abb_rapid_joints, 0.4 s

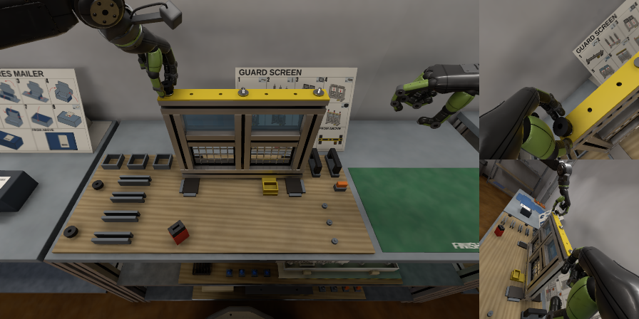R joints 78 75 -61 85 135 -77 -60, 463 -341 343, 12 32 -94, 32 88 35, 25, tips 16 19 106, 17 75 108, 6 44 74, -10 40 66, -22 39 59. L joints 119 41 -107 93 86 -64 47, 571 171 354, -1 0 -100, -99 15 1, 37, tips 15 -21 124, 24 -73 125, 7 -73 125, -10 -40 66, -21 -39 59. Torso joints 460. Base. Head 0 49. Camera 101 -1 626, 66 0 -75, 0 -100 0
T_ROB_R: MoveAbsJ [78.4,75.5,-61.5,85.4,134.7,-76.6,-59.7], vmax, fine, tool0;
T_ROB_R: g_MoveTo 24.9;
T_ROB_R: Set_thumb [16.3,19.2,106.5];
T_ROB_R: Set_index [16.7,74.6,108.0];
T_ROB_R: Set_middle [6.2,43.6,74.1];
T_ROB_R: Set_ring [-10.0,40.2,65.8];
T_ROB_R: Set_little [-21.6,39.0,59.4];
T_ROB_L: MoveAbsJ [119.2,40.9,-107.3,93.4,85.9,-64.4,46.8], vmax, fine, tool0;
T_ROB_L: g_MoveTo 37.2;
T_ROB_L: Set_thumb [14.9,-20.6,124.4];
T_ROB_L: Set_index [23.5,-72.7,125.3];
T_ROB_L: Set_middle [6.6,-72.9,125.1];
T_ROB_L: Set_ring [-9.8,-40.2,65.9];
T_ROB_L: Set_little [-21.4,-39.3,59.3];
Set_torso [460.0];
Set_base [0.0,0.0,0.0];
Set_head [0.0,48.7];

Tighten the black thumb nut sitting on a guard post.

T_ROB_R: MoveAbsJ [78.4,75.4,-61.4,85.3,134.7,-76.7,-59.6], vmax, fine, tool0;
T_ROB_R: g_MoveTo 25.0;
T_ROB_R: Set_thumb [16.2,19.1,106.5];
T_ROB_R: Set_index [16.7,74.6,107.9];
T_ROB_R: Set_middle [6.2,43.7,73.4];
T_ROB_R: Set_ring [-10.0,40.4,65.5];
T_ROB_R: Set_little [-21.4,39.1,59.4];
T_ROB_L: MoveAbsJ [122.9,25.4,-114.2,86.6,83.3,-87.8,97.3], vmax, fine, tool0;
T_ROB_L: g_MoveTo 37.4;
T_ROB_L: Set_thumb [15.1,-20.7,124.4];
T_ROB_L: Set_index [23.5,-72.5,125.3];
T_ROB_L: Set_middle [6.6,-73.3,125.1];
T_ROB_L: Set_ring [-9.9,-40.2,65.7];
T_ROB_L: Set_little [-21.0,-38.7,58.6];
Set_base [0.2,0.1,0.0];
